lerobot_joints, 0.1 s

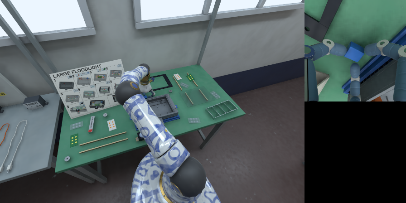R joints -27 69 -54 72 56 65 144, 641 -10 815, 1 0 -100, -100 -9 -1, 35, tips 0 -25 133, 22 13 133, -23 13 133. Torso joints 518. Base. Camera 14 129 1537, 61 -19 -77, -29 -96 0
{"j1.pos": -26.8, "j2.pos": 68.7, "j3.pos": -53.8, "j4.pos": 71.7, "j5.pos": 55.6, "j6.pos": 65.2, "j7.pos": 144.3, "grip.pos": 25, "thumb_x.pos": 0.0, "thumb_y.pos": -25.0, "thumb_z.pos": 132.6, "index_x.pos": 22.3, "index_y.pos": 13.0, "index_z.pos": 132.5, "middle_x.pos": -23.0, "middle_y.pos": 12.9, "middle_z.pos": 132.8, "t1.pos": 517.6, "forward.pos": 0.0, "left.pos": 0.0, "turn_left.pos": 0.0}

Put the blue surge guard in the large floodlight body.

{"j1.pos": -26.8, "j2.pos": 68.7, "j3.pos": -53.8, "j4.pos": 71.7, "j5.pos": 55.6, "j6.pos": 65.2, "j7.pos": 144.3, "grip.pos": 20, "thumb_x.pos": 0.0, "thumb_y.pos": -22.0, "thumb_z.pos": 132.6, "index_x.pos": 18.3, "index_y.pos": 10.0, "index_z.pos": 132.5, "middle_x.pos": -18.0, "middle_y.pos": 10.9, "middle_z.pos": 132.8, "t1.pos": 517.6, "forward.pos": 0.1, "left.pos": 0.0, "turn_left.pos": 0.0}
